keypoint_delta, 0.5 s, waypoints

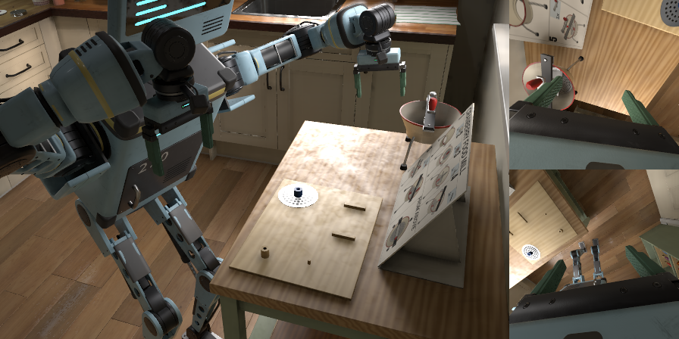R -149 464 766, 0 100 0, -67 0 -75, 110. L 337 599 1295, 14 99 -3, -94 14 32, 110. Base. Camera 853, -2 55 84, 100 4 0

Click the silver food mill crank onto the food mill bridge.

R500500500 L483504495498500498498500498 B500500500
